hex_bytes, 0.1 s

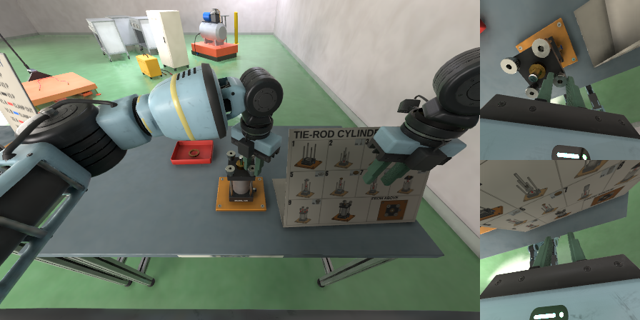R 311 284 225, -1 100 1, 100 1 -9, 30. L 35 329 297, 0 100 0, 77 0 -64, 25. Base. Head 0 45. Camera 504, 0 71 71, 100 0 0

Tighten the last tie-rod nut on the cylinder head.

800800800800800800B9F800800800800800800AF0800800800800800
